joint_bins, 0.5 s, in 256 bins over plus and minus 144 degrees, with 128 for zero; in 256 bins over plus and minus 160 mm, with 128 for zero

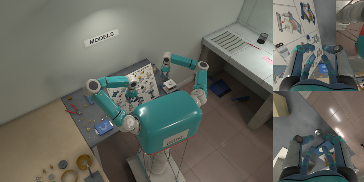R joints 72 59 -57 95 88 -97 -139, 497 -279 64, -1 0 -100, -99 -16 1, 33, tips 0 -24 123, 23 0 123, 0 23 123, -23 0 123. L joints 120 58 -90 131 -64 72 -43, 301 130 150, 0 0 -100, -71 -71 0, 30, tips 0 22 123, 21 0 123, 0 -21 123, -21 0 123. Torso joints 374. Base. Camera -634 542 1474, 58 -28 -77, -42 -91 2

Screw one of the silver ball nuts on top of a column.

125 126 127 126 125 131 126 68 128 128 128 128 128 128 128 128 128 128 128 128 128 128 128 128 128 128 128 60 128 128 128 128 128 128 128 128 128 128 128 128 128 128 128 128
